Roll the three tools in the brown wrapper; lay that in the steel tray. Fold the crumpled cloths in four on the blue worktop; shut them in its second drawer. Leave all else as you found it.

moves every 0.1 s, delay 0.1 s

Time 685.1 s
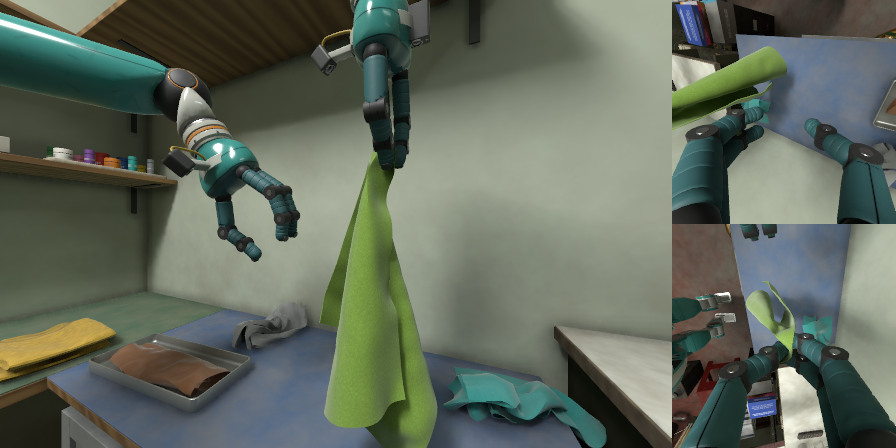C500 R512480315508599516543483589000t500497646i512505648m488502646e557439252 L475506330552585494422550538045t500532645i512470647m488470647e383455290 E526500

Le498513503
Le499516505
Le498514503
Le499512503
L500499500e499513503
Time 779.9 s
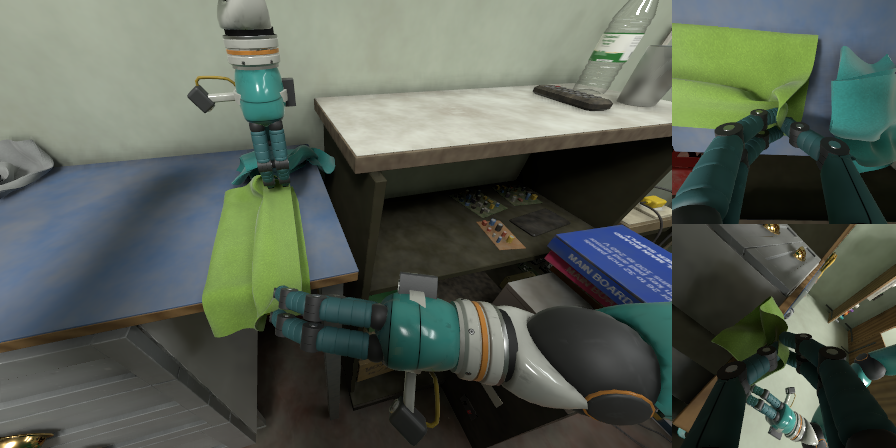C540 R488549283404511525475428435000t500495646i512503647m488503647e610513250 L475544334500600500477500597000t500504646i512492647m488493648e420468287 E500540

R491471495 L487475498e487481497
R488473495 L485475498
R485474494 L483477497
R483474494 L481477498
R482476494 L479480497
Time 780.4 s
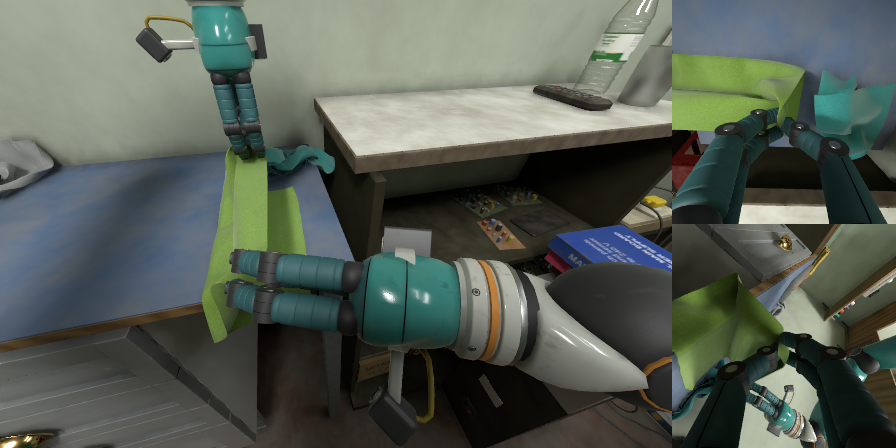C540 R482536281404511525475428435000t500495646i512503647m488503647e609519243 L469533333500600500477500597000t500504646i512492647m488493648e414461285 E500540

R480479494 L478483497
R478482494 L476485497
R476485493 L474489496
R474489492e466523487 L473493495
R473495492 L473497495
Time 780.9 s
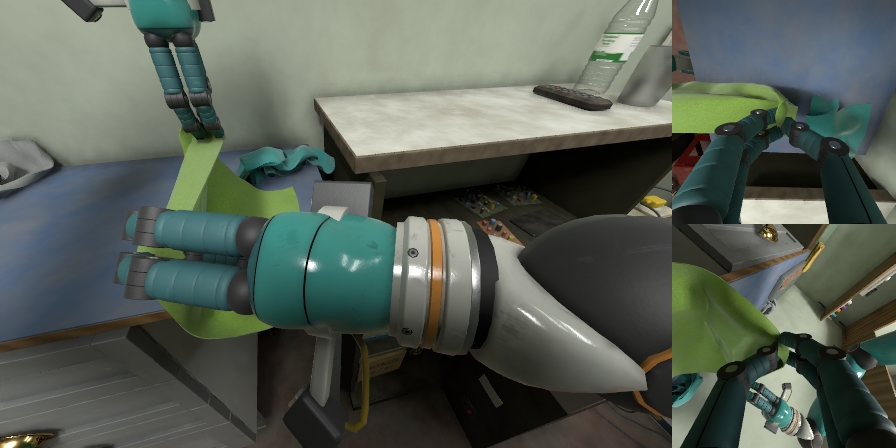C540 R471527278404511525475428435000t500495646i512503647m488503647e596534235 L457525330500600500477500597000t500504646i512492647m488493648e403456280 E500540

R472500492 L473501496
R472505492 L473506496
R474507492 L474508496e484499489
R479507493 L480507497
R485506494 L486505499
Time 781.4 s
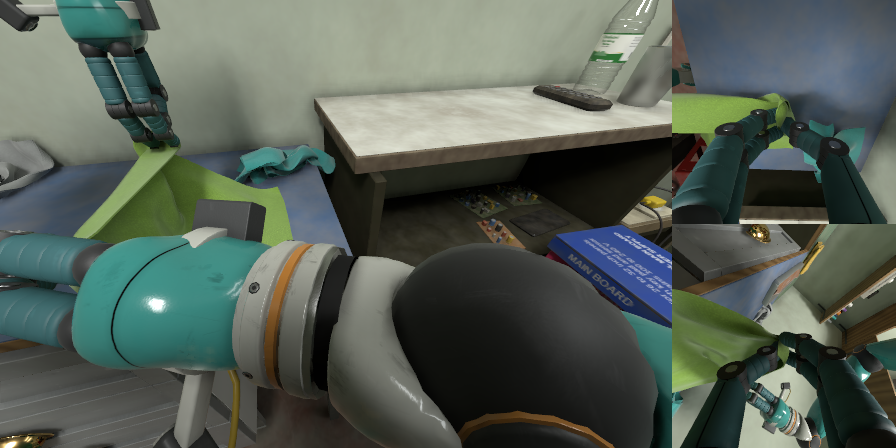C540 R456529275404511525475428436000t500495646i512503647m488503647e578542230 L443528326500600500477500597000t500504646i512492647m488493648e392455273 E500540

R492504496 L492503500
hold
L499500502
hold
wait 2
R498503498 L496503501
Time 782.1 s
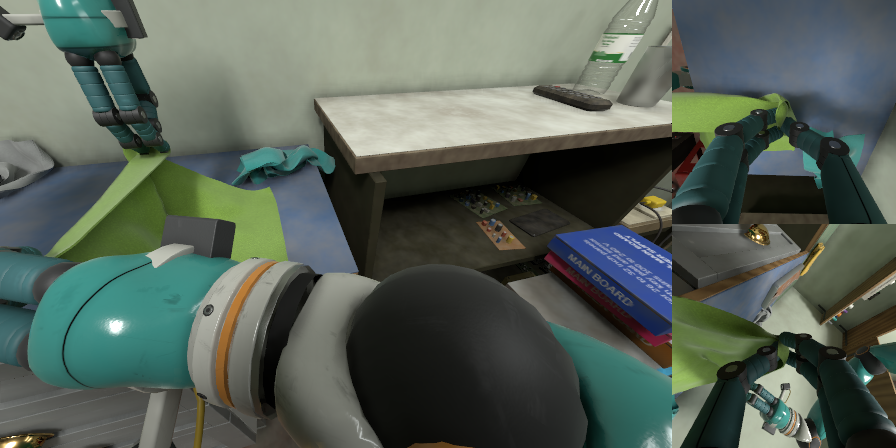C540 R454530274404511525475428436000t500495646i512503647m488503647e576543230 L441529326500600500477500597000t500504646i512492647m488493648e391456272 E500540

R496507497 L493507501
R493512496 L489512500
R491516496 L485516499
R490518496 L484517499
R490517496 L484517499
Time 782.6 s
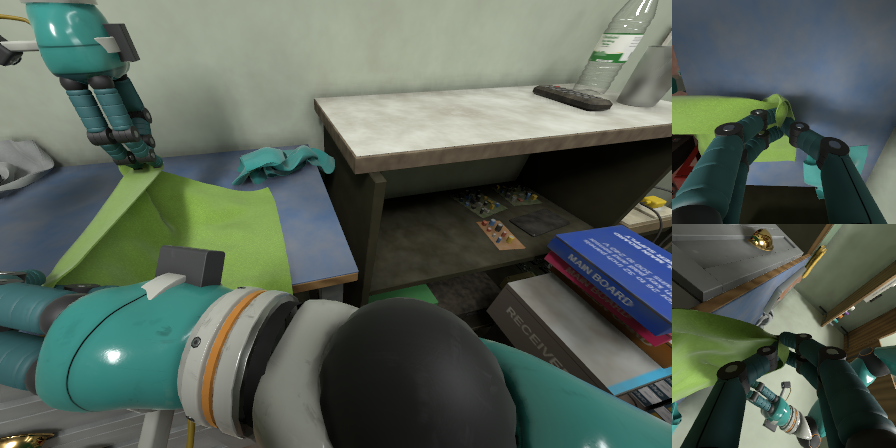C540 R450536273404511525475428436000t500495646i512503647m488503647e574543230 L436535325500600500477501597000t500504646i512492647m488493648e389458270 E500540

R492514496 L487514500
R495510497 L491509501
R501501498 L498501503
R507494499 L505494504
R514490501 L513489505
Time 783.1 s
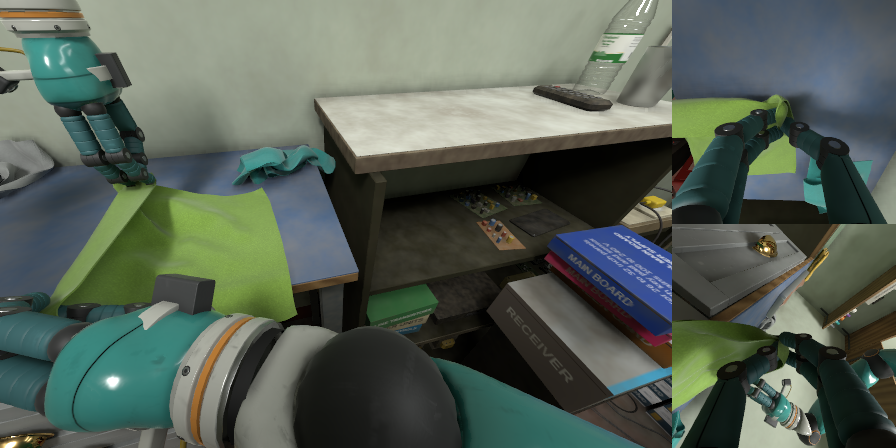C540 R449539273404511525475428436000t500494646i512503647m488503647e574543230 L433539324500600499477501597000t500503646i512492647m488493648e387460269 E500540

R520488503e516497499 L518487507
R523488504 L520488508
R524491504 L521490508
R525495504 L522493508e516495512
R526499504 L523497508
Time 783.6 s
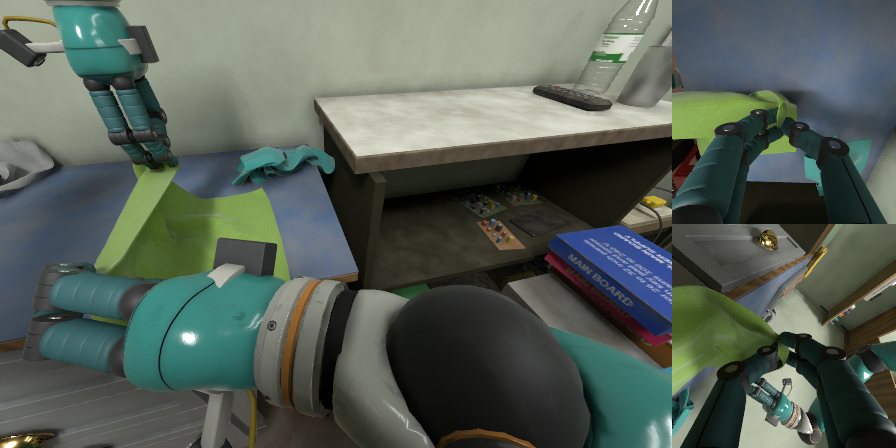C540 R461534276404511525475428436000t500494646i512503647m488503647e585540232 L444533327500600500477501597000t500503646i512492647m488493648e393458274 E500540

R526504505 L523500508
R525507504 L522503508t500481489
R524511504 L521507508
R522515504 L521510508
R521518504 L520513508
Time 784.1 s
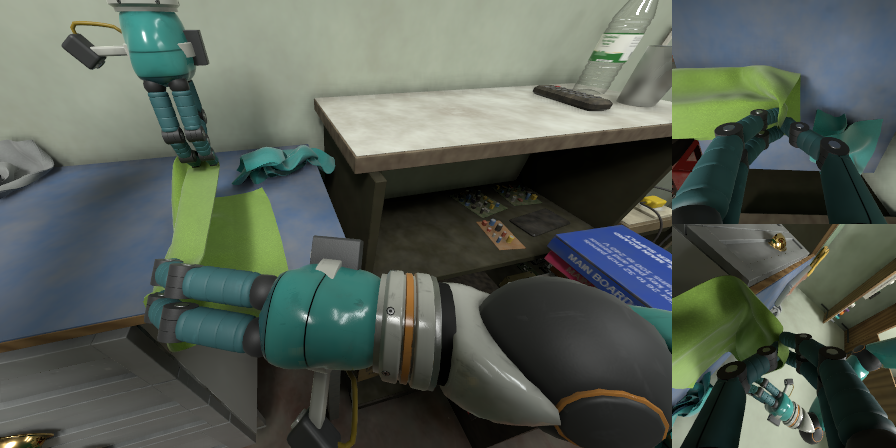C540 R472538279404511525475428435000t500495646i512503647m488503647e597533236 L455535329500600499477501597000t500503646i512492647m488493648e401460279 E500540

R519520504 L519515508
R517522504 L517517507
R515524504 L515518506
R512525503 L514519506
R510525503 L512520505
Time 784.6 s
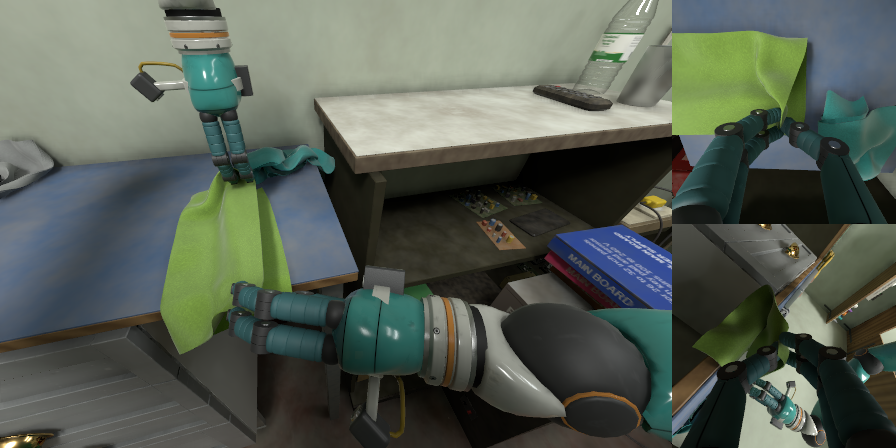C540 R481549281404510525475428435000t500495646i512503647m488503647e605520246 L464544332500600500477500597000t500503646i512492647m488493648e410466283 E500540

R508521502 L508517504
R505515501 L505512503
R503508500e498497505 L503506502
hold
L499500502
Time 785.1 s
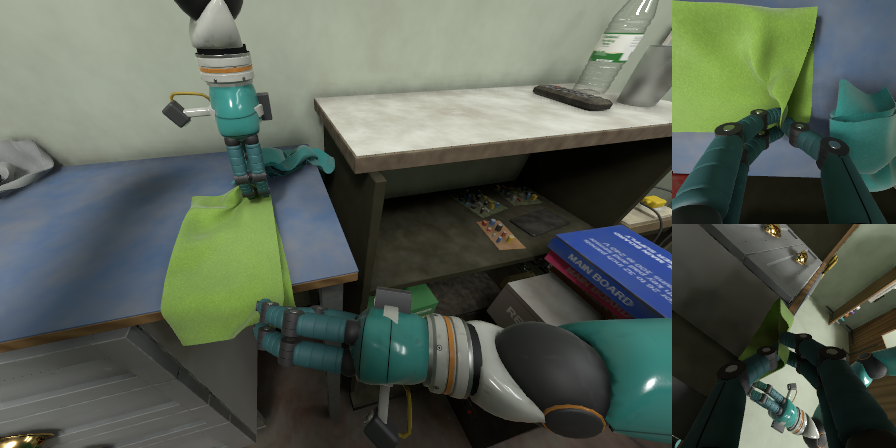C540 R484556282404510525476428435000t500495646i512503647m488503647e605517251 L468551333500600500477500597000t500504646i512492647m488493648e415471285 E500540

R500501499
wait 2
R503504501 L499501502
R505506502 L499502502
R505507502 L499502503
R504506502 L499501503
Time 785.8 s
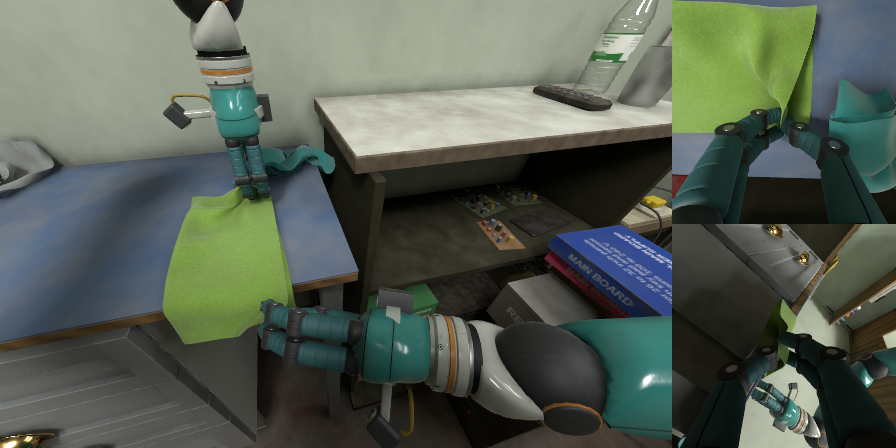C540 R485558283404510525476428436000t500495646i512503647m488503647e605516252 L468551333500600500476500597000t500504646i512492647m488493648e415471285 E500540

R503504501 L499501502e502497501
hold
hold
R501502499
Ri500483491 Lt500482489m500518491
Rt500513492i500490494m500491495 Lt500489493i500510495m500511494
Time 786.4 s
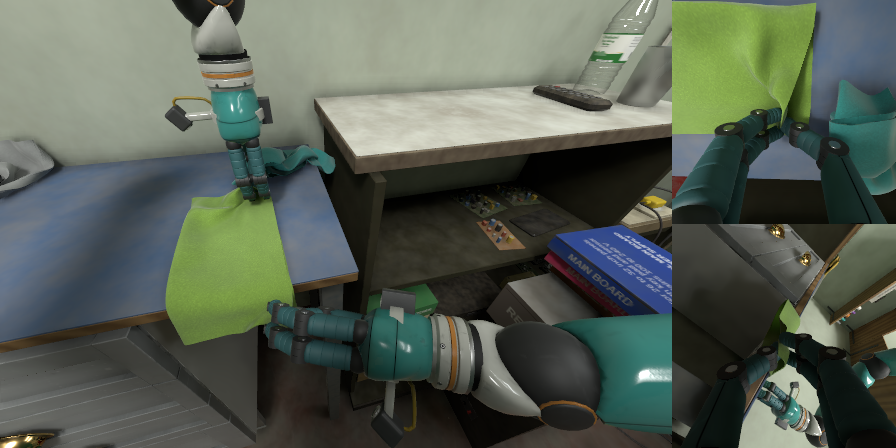C540 R486559284404510525476428435000t500495646i512503647m488503647e604516253 L468552333500600500477500597000t500504646i512492647m488493648e415471285 E500540

Rt500498497i500504498m500505498 Lt500505498i500498498m500498497
Rt500488499i500514499m500513499 Lt500515500i500490500m500489499
Rt500486500i500516500m500514500 Lt500516500i500488500m500488499
Rt500488501m500511501 Lt500513501m500489501
Rt500495501i500505501m500505501 Lt500505500i500496500m500495500
Rt500499500i500501500 Lm500499500
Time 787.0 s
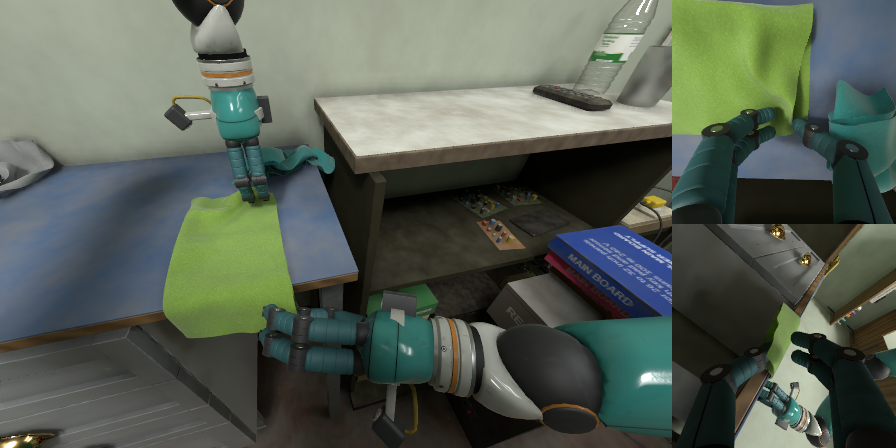C540 R486560283404511525475428435019t500481645i512517646m488517646e604516253 L468552334500600500476500597020t500519645i512482646m488482646e415471285 E500540

Rt500501500
hold
L500500501
L500500502
L499500503
L499499505
L499499506
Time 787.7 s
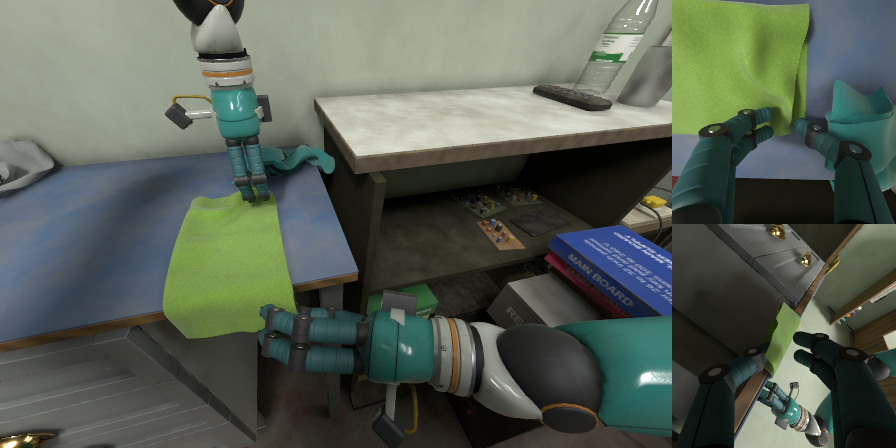C540 R486560283404510525475428435020t500481645i512518646m488518647e604516253 L467552335500600500476500597023t500521645i512481646m488481646e416471285 E500540

R503501499 L498498507
R506502499 L498498508
R510502498 L498496508
R512502497 L498494507
R515502495 L497489506
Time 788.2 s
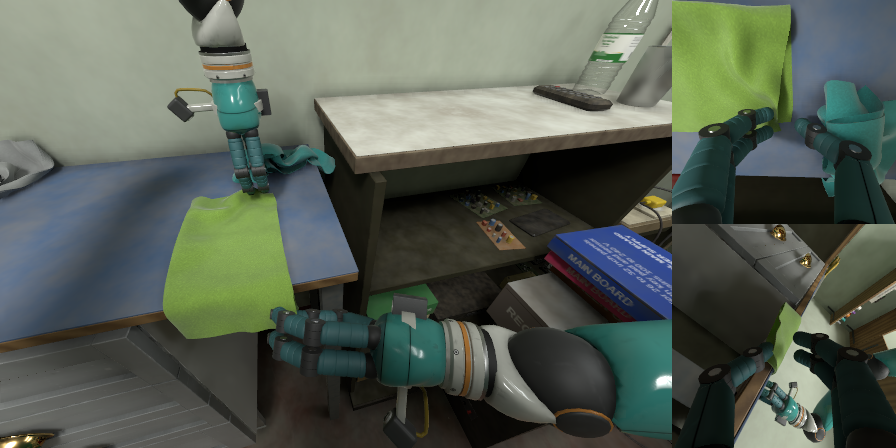C540 R489560283404510525475428436020t500481645i512518646m488518647e606515252 L467550339500600500476500597023t500521645i512481646m488481646e418471286 E500540

R518501495 L497484504
R520499495 L495475501
R521498495 L493469497
R520498495 L491463493
R517499496 L490464491e484477494
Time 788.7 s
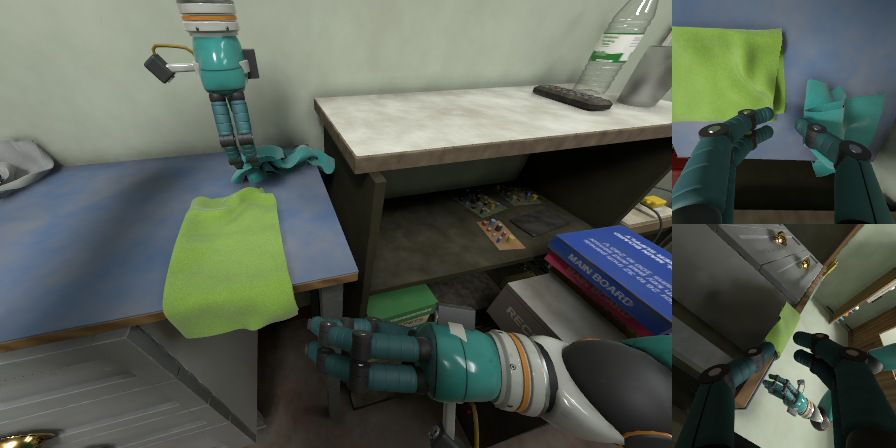C540 R499560280404511525475428435020t500481645i512518646m488518647e612510250 L464538339500600501476499597023t500521645i512481646m488481646e415465285 E500540

R509499497 L493477494
R503499499 L497493498
R500500500
hold
hold
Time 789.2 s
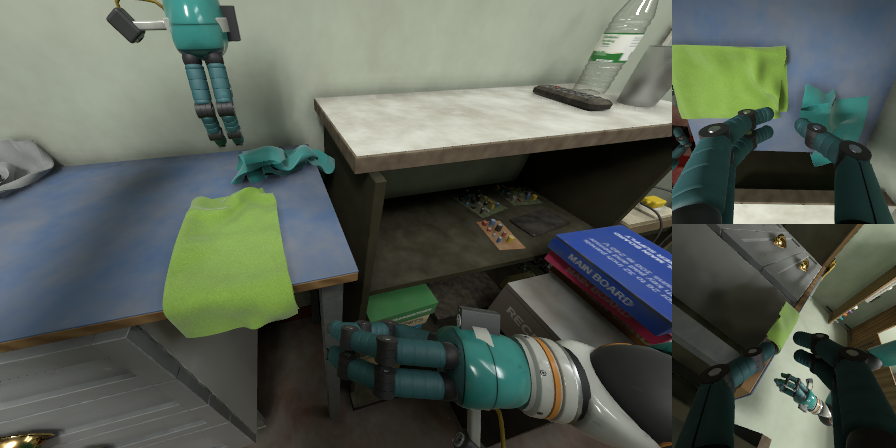C540 R503560279404511525475428435020t500481645i512518646m488518647e615507249 L462530337500600500476500597023t500521645i512481646m488481646e411459284 E500540

Rt500496500i500504500m500504500 L499500496502501498500t500505500i500495500m500495500
Rt500492500i500508500m500508500 L497500491505501496500t500507500i500493500m500493500
L494499484508502493500
L493499479510502490500
L493499477511502489500
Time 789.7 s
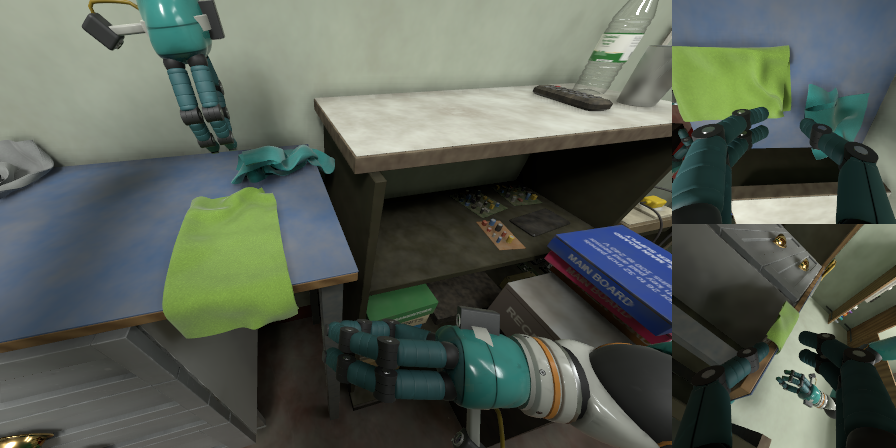C540 R503560279404510525475428435034t500474645i512525646m488525647e615507249 L460529333508599509478493597035t500527645i512475646m488475646e402459280 E500540

L493500477512503489500
L493500477512503489500
L492500476511503488500
L492499476511503488500e469498466
L493500477511502489500
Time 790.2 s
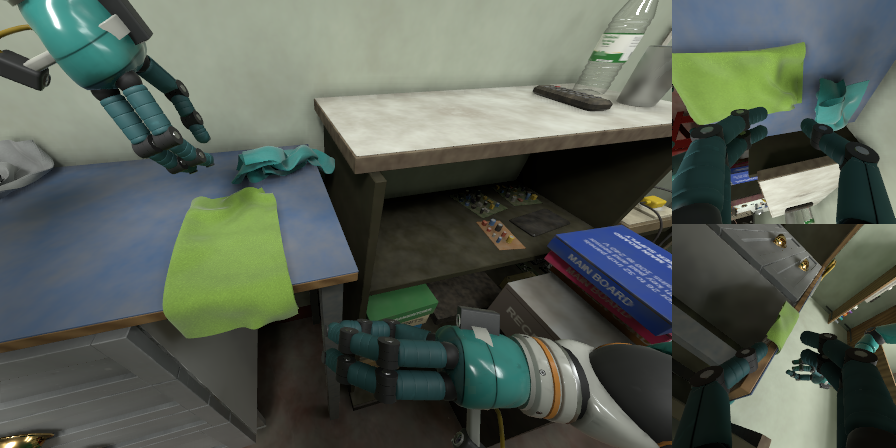C540 R503560279404510525475428435036t500473645i512526646m488526647e615507249 L456529320529591529479476595036t500527645i512474646m488474646e381459264 E500540

L495501478512503490500
L495503480513503492500
L497504481514504495500
L499505482514505498500
L500506483515505499500
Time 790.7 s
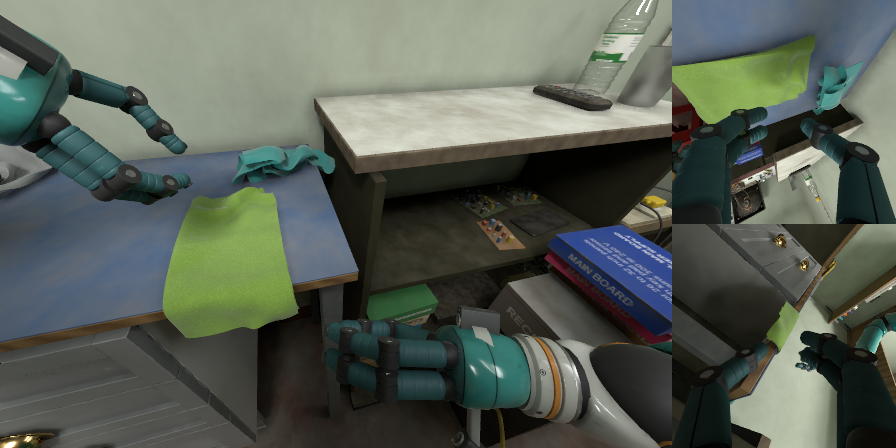C540 R503560279404510525475428435036t500473645i512526646m488526647e615507249 L455530310543577548480457588037t500527645i512474646m488474646e369460247 E500540

L500507484515504499500
L500507484516504499500
L500506484516505500500
L500506484516505500500
L500506484516504499500
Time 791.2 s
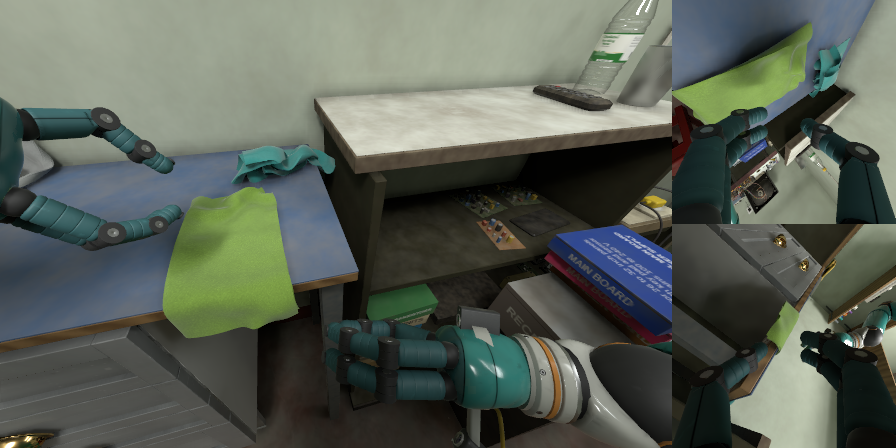C540 R503560279404510525475428435036t500473645i512526646m488526647e615507249 L455533301549560563487434574037t500527645i512474646m488474646e364468236 E500540

L501507484516504499500
L501507485516505499500
L500507485516505499500
L500507484516504500500
L501507484516504500500
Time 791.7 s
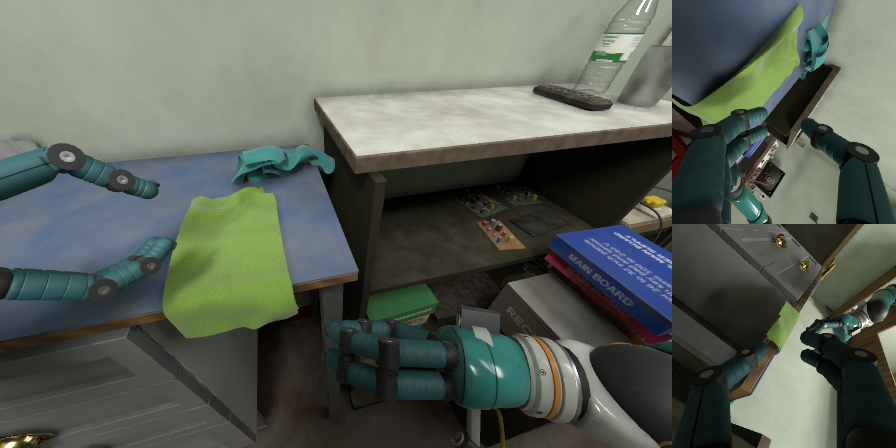C540 R503560279404510525475428435036t500473645i512526646m488526647e615507249 L455536292556537574491414550037t500527645i512474646m488474646e361484219 E500540

L501508484516505499500
L501510484516504500500e506530464
L501512483516502502500
R499501501500500502500 L502514483516501503500
R499502502499500505500 L503517482516500504500
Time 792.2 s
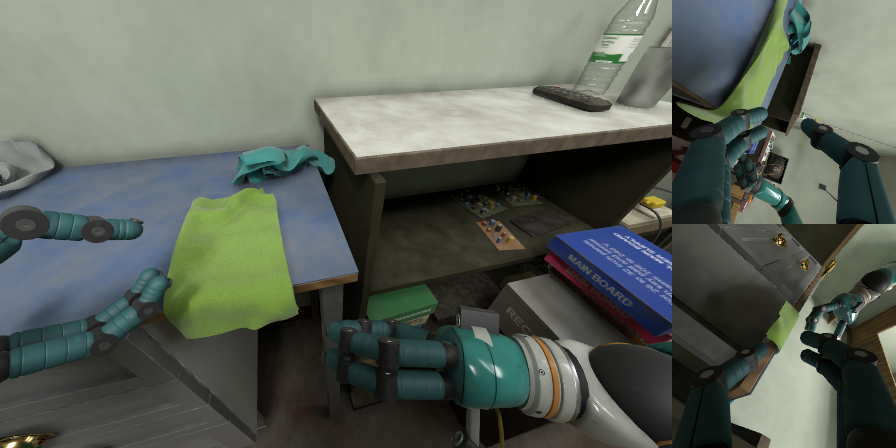C540 R503560279404510525476428435036t500473645i512526646m488526647e615508249 L456541284560517578493404526037t500527645i512474646m488474646e363497204 E500540

R498501505500500508500 L504516482516500504500
R496501507500499510500e487509509 L504516482516501504500
R495502507500499511500e484511509 L503516482516501504500
R496503507500499512500e483513506 L503517483516500504500
R497502506501500512500e483514503 L504518486516500504500
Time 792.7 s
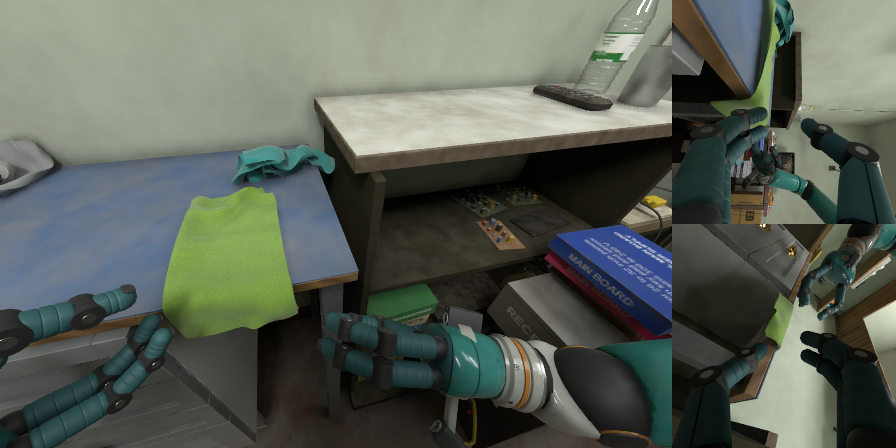C540 R501560283403491523491424435036t500473645i512526646m488526647e608513252 L457549274559496581501400494037t500527645i512474646m488474646e370509195 E500540

R496502506500500511500e482516501 L504521489516499503500
R495502507500500511500e481516500 L503523493516497503500
R495502507500500512500 L503525496515496502500
R496503507500499512500 L503528499515496502500
R496502507500499511500 L504527501515496502500
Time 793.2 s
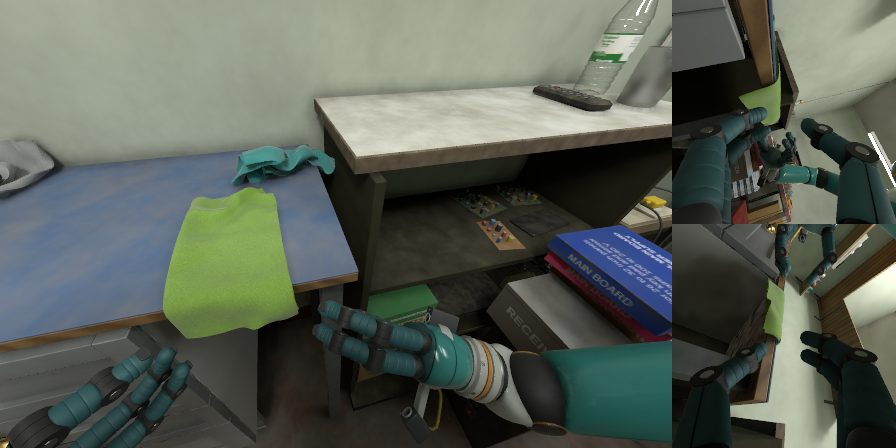C540 R499561286407470522508425435036t500473645i512526646m488526647e597522253 L459562270556475579507406465037t500527645i512474646m488474646e381524196 E500540

R497501505500500509500 L503521502511496502500
R498501503500500506500 L502515501507497501500
L501508500504498501500
R499500501
hold
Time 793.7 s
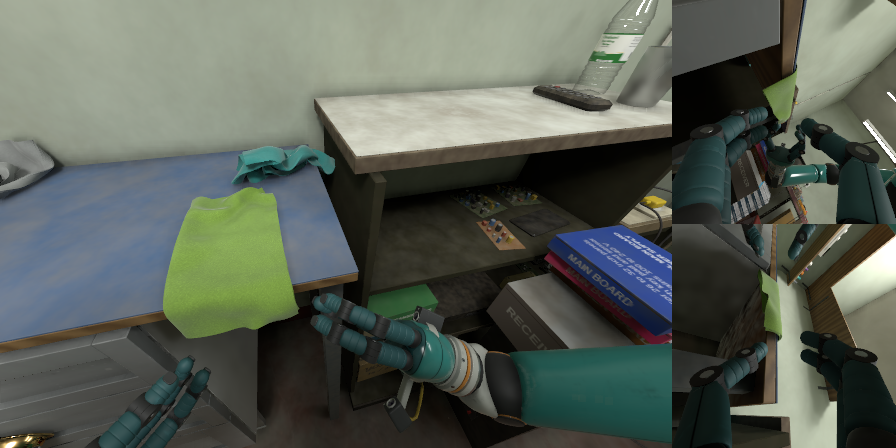C540 R498561288410462522516426435036t500473645i512526646m488526647e591525252 L460569270553466578511412454037t500527645i512474646m488474646e389532198 E500540

hold
R499500501 L500499502t500505500i500495500m500495500
R497500502 L501498505t500510500i500490500m500490500
R495499504 L503497508
R494499505 L504497510
R493499505 L504497511
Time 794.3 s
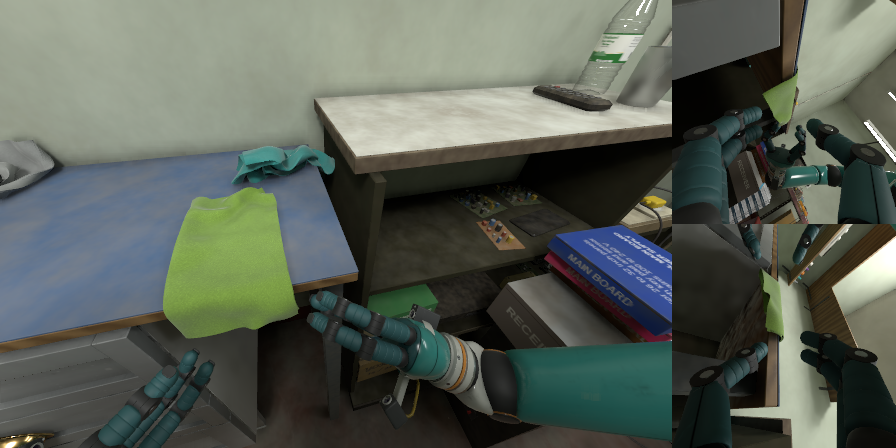C540 R496561289410462522516426435036t500473645i512526646m488526647e589526253 L461568273553466578511412454054t500536645i512466646m488465646e390532199 E500540

R493499504 L503497511
R493499503 L501497512
R492500501 L499498512
R492500500 L498498512
R492500499 L498497511
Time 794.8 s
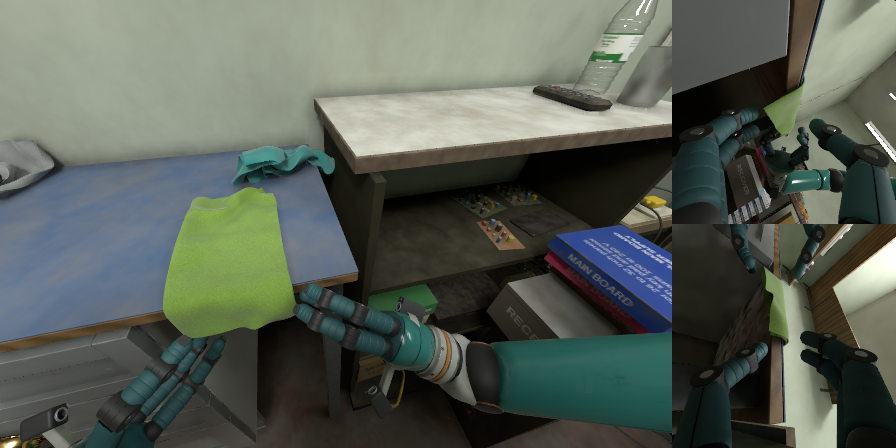C540 R492561290410462522516426435036t500473645i512526646m488526647e587526254 L461567279553466578511412454056t500537645i512464646m488464646e390532203 E500540

R492499499 L498494510
R492499499 L498491507
R492500498 L499489503
R492500497 L500489499
R494500496 L501490496
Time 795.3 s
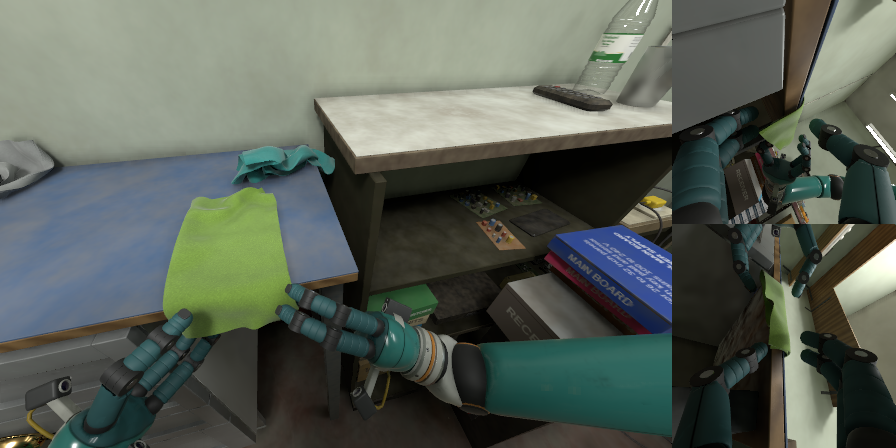C540 R488561290410462522516426435036t500473645i512526646m488526647e584527254 L461562283553466578511412454056t500537645i512464646m488464646e387530203 E500540

R496499495 L502491494
R498499493 L502493491
R500498493 L503495490
R501496493e505498501 L503495490
R501495495e506497502 L503494491
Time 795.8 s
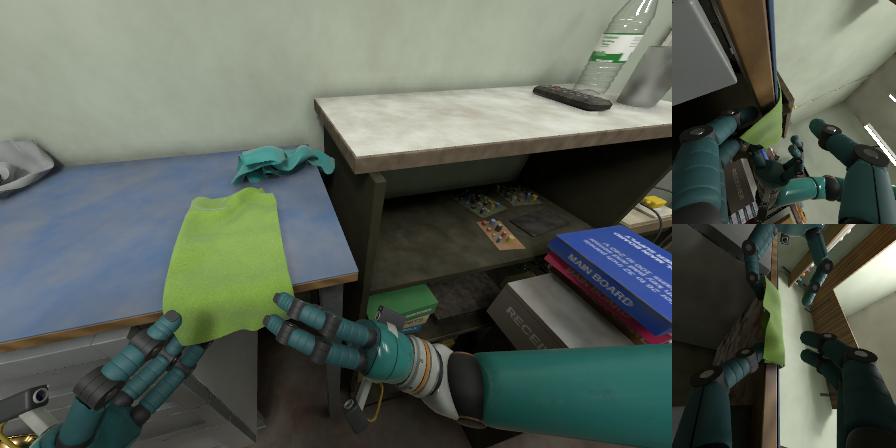C540 R486560286410462522516426435036t500473645i512526646m488526647e586528253 L462558279552466578511412454056t500537645i512464646m488464646e386529200 E500540

R500493497e505497501 L502491492
R500492498e505497501 L501490494
R500492499e504497501 L501491496i500504500
R499492501t500505499e502498502 L500493498i500509499
Re500499501 L500495499i500513499
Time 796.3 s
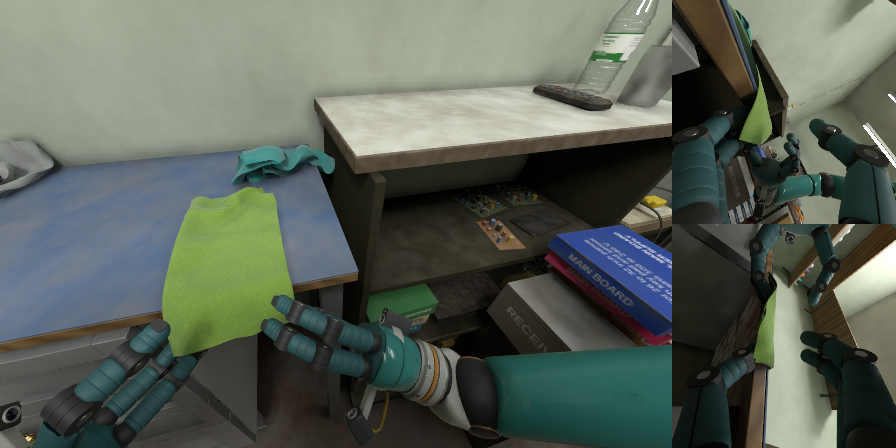C540 R487558285410463522515425436042t500468646i512526646m488526647e589526253 L463554275553467578511412455061t500537645i512454647m488464646e384527197 E500540

Rt500508499 L500496500i500516499
Rt500510499 L500497500501500500500i500519498
R499494502502501502500t500511498 Li500522498
Rt500512498 Li500525498
Rt500513498 Li500527497
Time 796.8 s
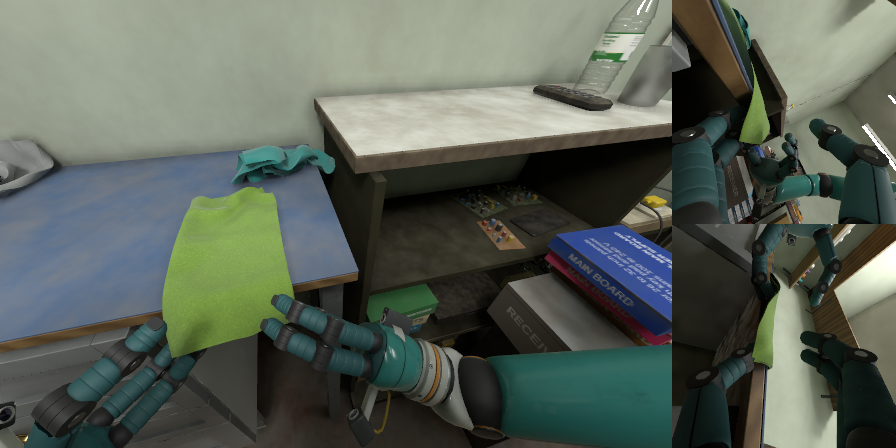C540 R487557284410464523514424436042t500467646i512526646m488526647e589526253 L463554275553467578511411455062t500537645i512452647m488464646e383526197 E500540

Rt500514498 Li500529496
Rt500515497 Li500531496
Rt500516497 Li500533495
Rt500517496 Li500535494
Rt500517496 Li500537493
Rt500518496 Li500539492
R499493501t500518496 Li500540491
Rt500519495 Li500542490
Rt500519495 Li500543490
R499495500t500520495 L501499498i500544489
R499498499 L501502497i500545488
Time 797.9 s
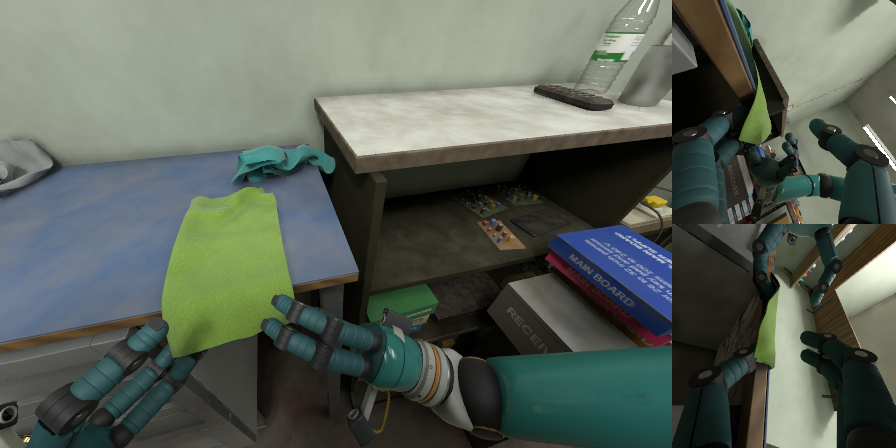C540 R487558285409464523514424436039t500470646i512526646m488526647e589526252 L463554275553468579511411456061t500537645i512455647m488464646e384526197 E500540

R500499498t500520494 L502502495i500545487
R500500496 L502501493i500544486
R501498494 L503499491i500543486
R501496493 L501500493i500512496
R501497496t500504498 L500500497i500476508
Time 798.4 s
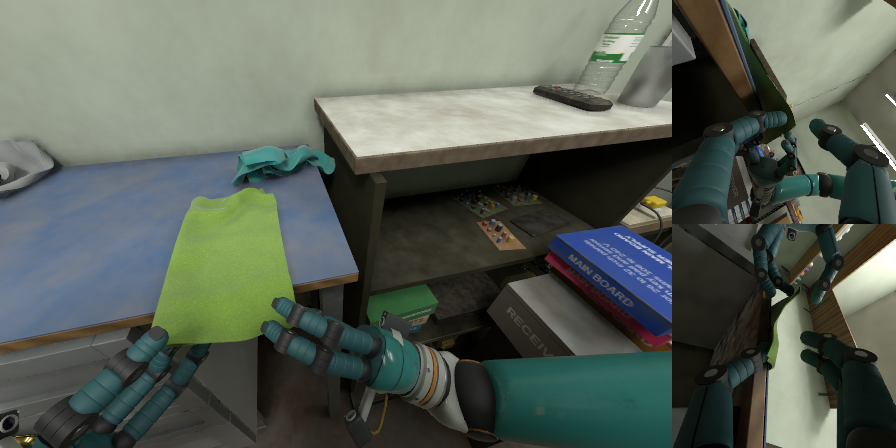C540 R487557283410461522516426435022t500487641i512526646m488526647e588527252 L463555273553466578511412454040t500537645i512497636m488464646e384527196 E500540

R501498500t500489503 L500498500i500469510
R500498501t500486504 Li500476506
Rt500489503 L500499500i500487502
hold
hold
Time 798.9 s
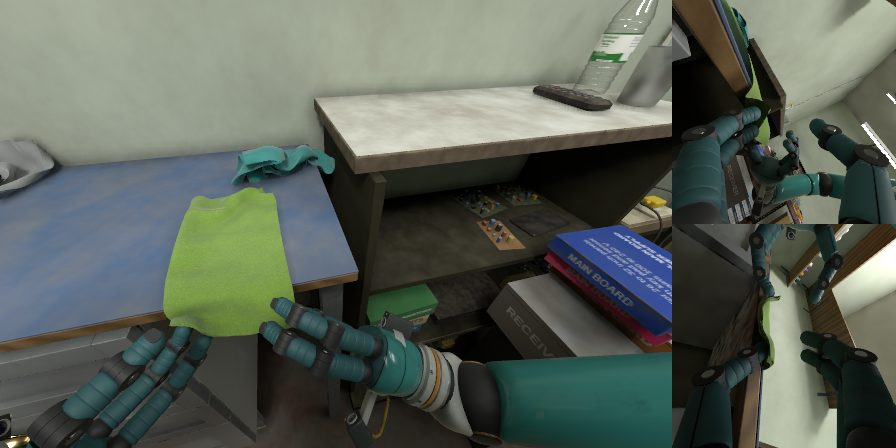C540 R487557284410462522515426435035t500474645i512526646m488526647e589527252 L463554273553466578511412454055t500537645i512466646m488464646e384527196 E500540

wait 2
R500497501t500502500i500498500m500497500 L500502500
R500496502t500505500i500495500m500494500 L500505499
R500496503 L500509499
Rt500505500i500495500m500494500 L500512499
R499499502t500504500i500495500m500494499 L500513500
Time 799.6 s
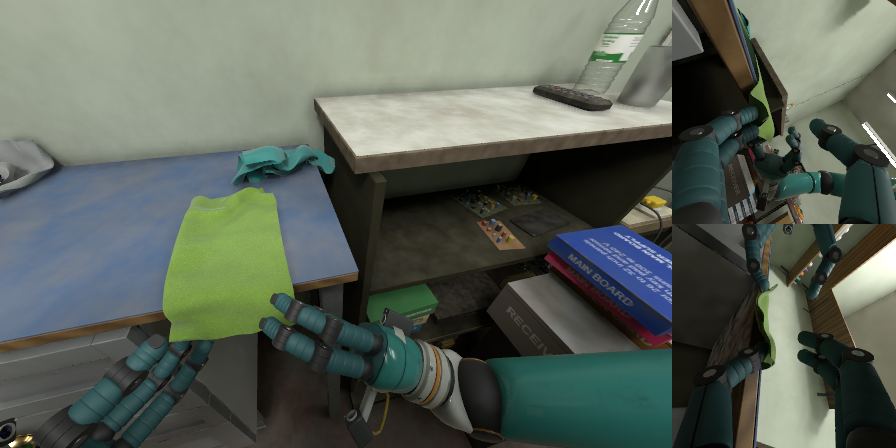C540 R487556284410462522515426435028t500477645i512522646m488522647e589526252 L463557273553466578511412454056t500537645i512464646m488464646e385528196 E500540

R499500502t500504500i500495500m500494499 L500513500
R499501502t500504500i500495500m500495500 L500513501
R500502502t500504500i500495500m500496500 L499513503
R500502502t500504500i500495500m500496500 L498511506
R499502503t500504500i500495500m500495500 L498508509
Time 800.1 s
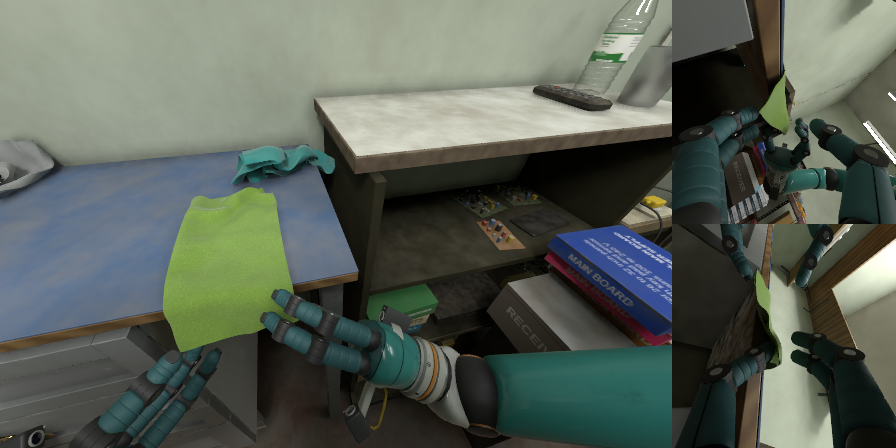C540 R486556285410462522515426435014t500484645i512515646m488514646e588527253 L463565274553466578511412454056t500537645i512464646m488464646e389531199 E500540

R499502503t500504500i500495500m500495500 L497506511
R499502502t500504500i500495500m500495500 L497504512
R500502502t500504500i500495500m500495500 L497500513
R500502502t500504500i500495500m500495500 L497497513
R500502502t500505500i500495500m500495500 L497493510
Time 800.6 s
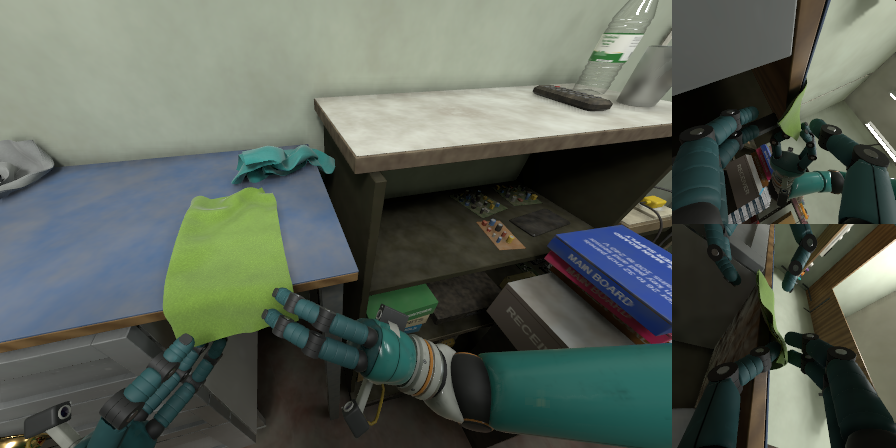C540 R486558286410462522515426435002t500489645i512508647m488507647e587527253 L462567279553466578511412454056t500537645i512464646m488464646e390532202 E500540

Ri500494500m500494500 L498490506
R499500501t500502499i500493499m500494499 L500489501
Rt500508497i500494497m500494497 L501489497
Rt500517493i500488494m500488494 L502490493
Rt500525488i500482491m500483491 L502492490
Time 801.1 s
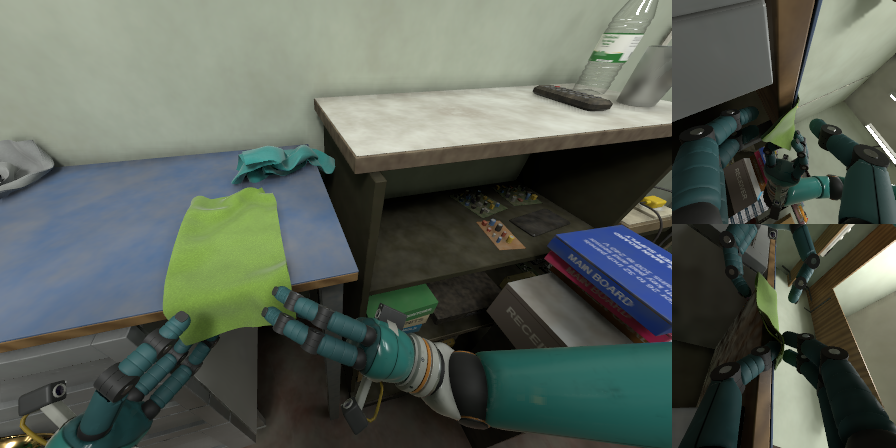C540 R486558287410462522515426435000t500488647i512505648m488505648e586527253 L461562281553466578511412454056t500537645i512464646m488464646e387530203 E500540

Rt500525486i500481490m500481490 L502494491
L501496494
L501499497
Rt500523487
hold
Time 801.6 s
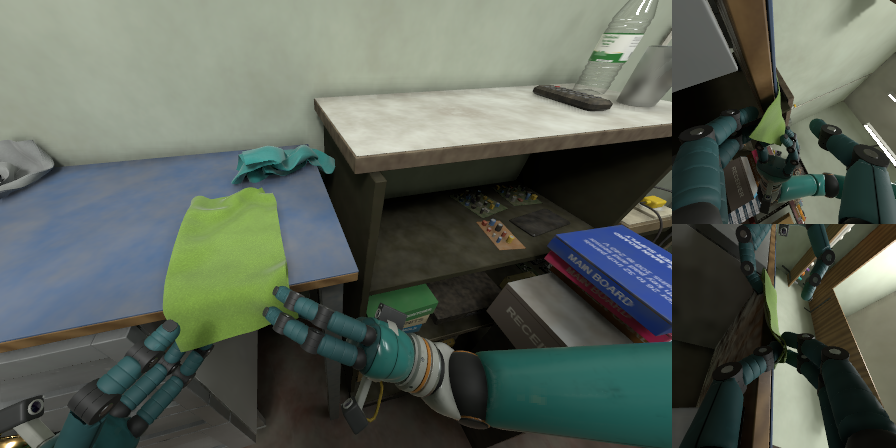C540 R486558287410462522515426435000t500491646i512505647m488504647e586527253 L462559278553466578511412454056t500537645i512464646m488464646e386529200 E500540

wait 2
L500499499t500495500i500505500m500505500
hold
Lt500495500i500505500m500505500
Lt500495500i500505500m500505500
L500501501t500495500i500505500m500505500
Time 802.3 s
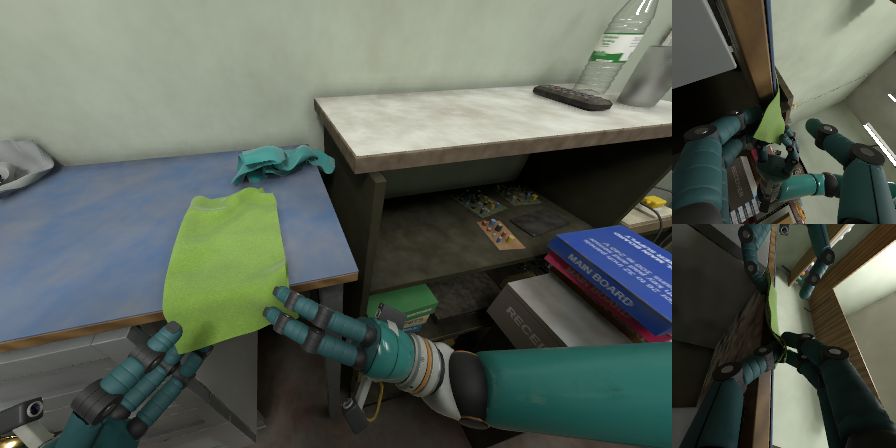C540 R486558287410462522515426435000t500491646i512505647m488504647e586527253 L462559277553466578511412454045t500532645i512470646m488470647e386529200 E500540

L500502502t500496500i500505500m500505500
L500503502t500496500i500505500m500505500
L499503501t500496500i500505500m500505500
L499503501t500496500i500505500m500505500
L500503502t500496500i500505500m500505500
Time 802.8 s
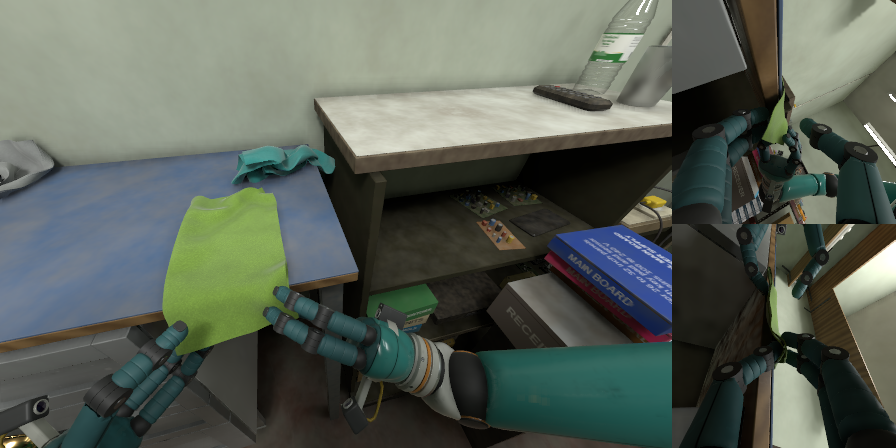C540 R486558287410462522515426435000t500491646i512505647m488504647e586527253 L462561278553466578511412454031t500525645i512477646m488477646e387529200 E500540

L500503502t500496500i500505500m500505500
L500503501t500496500i500505500m500505500
L500503501t500496500i500505500m500505500
L500502502t500496500i500505500m500505500
L499503502t500496500i500505500m500505500
